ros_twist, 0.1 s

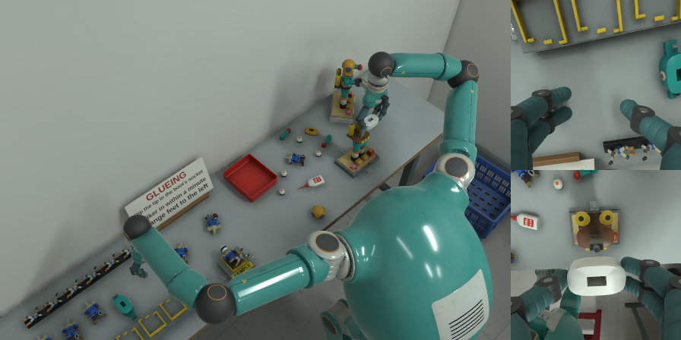R 408 -195 234, -1 -1 -100, 14 -99 1, 52, tips 0 -35 145, 12 33 146, -12 34 147. L 395 606 97, 0 -1 -100, 11 99 -1, 51, tips 0 35 145, 12 -33 146, -12 -33 147. Base. Camera -365 696 1475, 52 -31 -80, -54 -84 -3

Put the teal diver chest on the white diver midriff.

right_twist: {linear: {x: 0.000, y: 0.000, z: 0.000}, angular: {x: 0.00, y: 0.00, z: 0.00}}
right_gripper: {position: 0.037}
right_thumb: {thumb_x: 0.000, thumb_y: 0.000, thumb_z: 0.000}
right_index: {index_x: 0.000, index_y: 0.000, index_z: 0.000}
right_middle: {middle_x: 0.000, middle_y: 0.000, middle_z: 0.000}
left_twist: {linear: {x: -0.019, y: 0.264, z: -0.028}, angular: {x: 0.00, y: -0.02, z: 0.70}}
left_gripper: {position: 0.051}
left_thumb: {thumb_x: 0.000, thumb_y: 0.000, thumb_z: 0.000}
left_index: {index_x: 0.000, index_y: 0.000, index_z: 0.000}
left_middle: {middle_x: 0.000, middle_y: 0.000, middle_z: 0.000}
cmd_vel: {linear: {x: 0.000, y: 0.000}, angular: {z: 0.00}}
